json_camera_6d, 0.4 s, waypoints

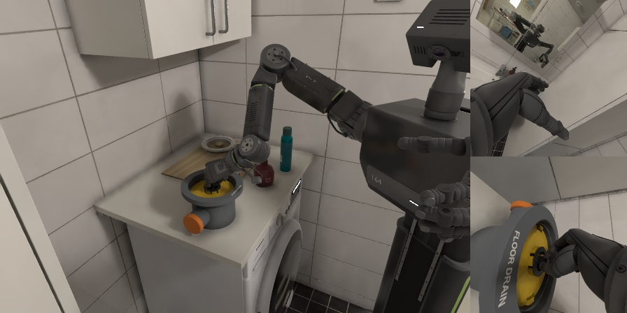R -73 88 944, -25 46 85, -91 18 -36, 3, tips 13 28 104, 14 50 105, 5 38 53, -9 36 47, -18 35 42. L 175 12 281, -95 1 32, 27 -53 81, 81, tips 13 10 103, 18 -89 104, 3 -89 105, -11 -90 102, -24 -88 86. Base. Camera 1538, -3 -89 -46
{"right": {"position": [-0.073, 0.088, 0.944], "rotation": [0.320, 0.870, -0.374, -0.914, 0.179, -0.364], "gripper": 0.003, "thumb": [0.013, 0.028, 0.104], "index": [0.014, 0.050, 0.105], "middle": [0.005, 0.038, 0.053], "ring": [-0.009, 0.036, 0.047], "little": [-0.018, 0.035, 0.042]}, "left": {"position": [0.175, 0.012, 0.281], "rotation": [-0.172, -0.849, -0.499, 0.266, -0.528, 0.807], "gripper": 0.081, "thumb": [0.013, 0.010, 0.103], "index": [0.018, -0.089, 0.104], "middle": [0.003, -0.089, 0.105], "ring": [-0.011, -0.090, 0.102], "little": [-0.024, -0.088, 0.086]}, "base": [0.000, 0.000, 0.000]}

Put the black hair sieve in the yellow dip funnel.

{"right": {"position": [-0.073, 0.044, 0.956], "rotation": [0.299, 0.868, -0.396, -0.925, 0.161, -0.345], "gripper": 0.012, "thumb": [0.012, 0.019, 0.104], "index": [0.013, 0.059, 0.105], "middle": [0.005, 0.037, 0.056], "ring": [-0.009, 0.034, 0.049], "little": [-0.018, 0.034, 0.045]}, "left": {"position": [0.175, 0.012, 0.281], "rotation": [-0.171, -0.850, -0.498, 0.266, -0.527, 0.807], "gripper": 0.081, "thumb": [0.013, 0.010, 0.103], "index": [0.018, -0.089, 0.104], "middle": [0.003, -0.089, 0.105], "ring": [-0.011, -0.090, 0.102], "little": [-0.024, -0.088, 0.086]}, "base": [0.000, 0.000, 0.000]}
